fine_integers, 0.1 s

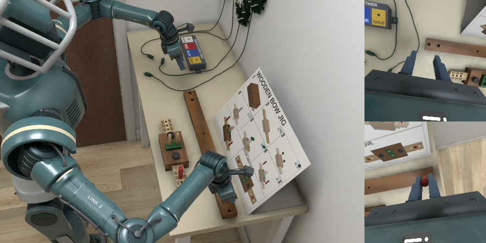R 565 -275 104, 35 0 -94, 1 -100 0, 15. L 530 303 176, 34 -3 -94, -8 -100 0, 40. Base. Camera 245 -873 1185, 16 65 -75, 98 -21 3
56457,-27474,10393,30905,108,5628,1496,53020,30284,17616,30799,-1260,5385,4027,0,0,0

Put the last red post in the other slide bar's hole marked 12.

55339,-22435,11295,30918,802,5548,0,53021,30303,17604,30797,-1259,5384,4027,-2,1,0
